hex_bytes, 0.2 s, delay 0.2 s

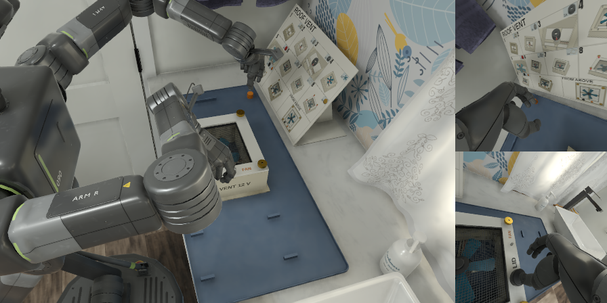R -20 689 563, 0 100 0, 90 0 -43, 40, tips 17 18 125, 24 74 125, 6 73 125, -10 40 66, -21 40 59. L 94 672 919, 1 100 0, -39 0 -92, 33, tips 15 -23 124, 24 -71 126, 7 -71 125, -10 -40 66, -22 -39 60. Base. Camera 822, 1 74 68, 100 -2 0

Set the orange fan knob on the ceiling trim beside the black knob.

7C18297A58027FD7C69828008008008008008008008008008008008008008008007EF7BD8407FE80178D9DE7FE8127FE8007E27F98007E77FF800800800800800800800800800
